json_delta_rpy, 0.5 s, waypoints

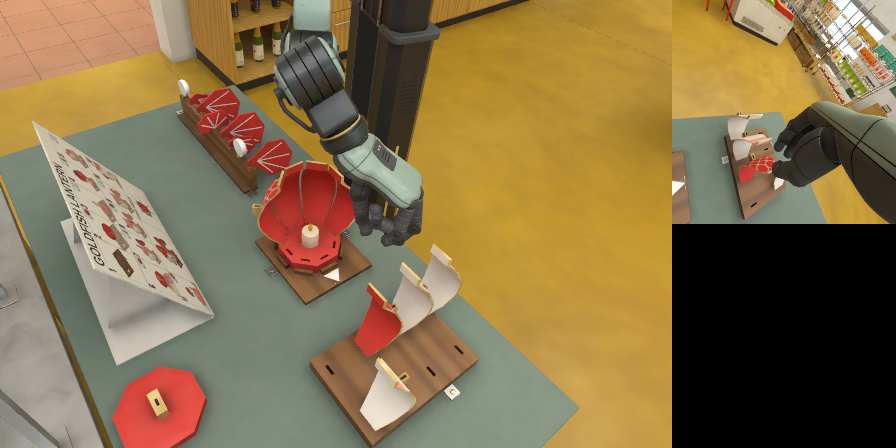R 171 555 1060, 9 7 -99, -81 59 -3, 15, tips 19 39 149, 31 73 150, 8 73 150, -13 48 79. Base. Camera 440 966 1584, -29 -62 -73, -93 37 6

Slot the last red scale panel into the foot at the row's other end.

{"arm": {"position": {"x": 6.1, "y": 29.3, "z": -20.5}, "rotation": {"roll": 1.9, "pitch": -2.3, "yaw": 30.4}, "thumb": {"thumb_x": -0.1, "thumb_y": 0.1, "thumb_z": 0.0}, "index": {"index_x": 0.0, "index_y": 0.3, "index_z": -0.9}, "middle": {"middle_x": 0.0, "middle_y": -0.3, "middle_z": 0.1}, "ring": {"ring_x": 0.0, "ring_y": 0.0, "ring_z": 0.1}}}
